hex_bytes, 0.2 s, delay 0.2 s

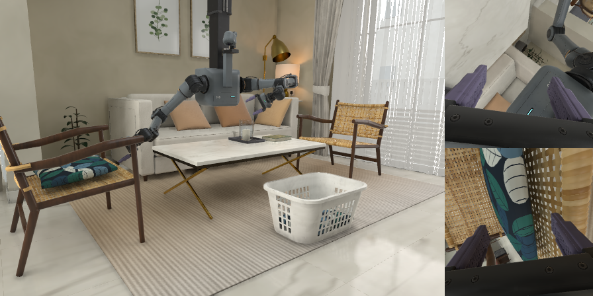R -618 366 1795, -73 47 -50, 39 88 27, 94. L 196 107 2165, -86 44 28, -50 -85 -20, 94. Base. Camera 815, 0 18 98, 100 -1 0

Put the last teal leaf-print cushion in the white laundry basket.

80179F999800800800000800800800800800800008800800800
